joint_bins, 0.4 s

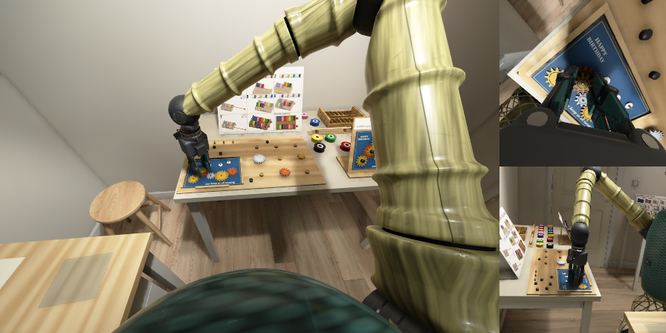R joints 130 13 54 110 -57 -58 43, 622 80 836, 0 -1 -100, 52 -85 1, 28. Torso joints 449. Camera 130 -15 1300, 70 -13 -70, -19 -98 0

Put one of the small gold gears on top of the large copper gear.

128 128 127 129 128 129 128 98 128
